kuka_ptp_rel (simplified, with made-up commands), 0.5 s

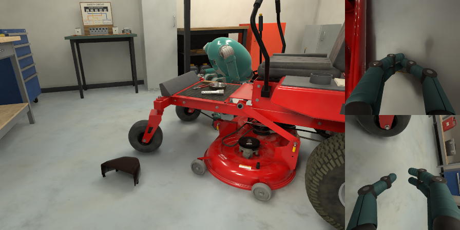R joints 5 16 -16 136 2 -35 21, 402 -125 290, 75 35 -57, 64 -15 75, 25, tips 0 -22 145, 12 20 146, -12 20 146. L joints 26 7 21 77 -36 -38 135, 352 490 20, 30 57 -77, 53 -77 -36, 0, tips 0 4 144, 12 -4 146, -12 -5 146. Torso joints 6. Base. Camera 1206 2274 947, -22 -90 -37, -97 24 -3

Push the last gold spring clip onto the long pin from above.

L: PTP_REL {A1 -2.44, A2 -4.27, A3 -0.34, A4 2.79, A5 -4.36, A6 0.46, A7 1.54}
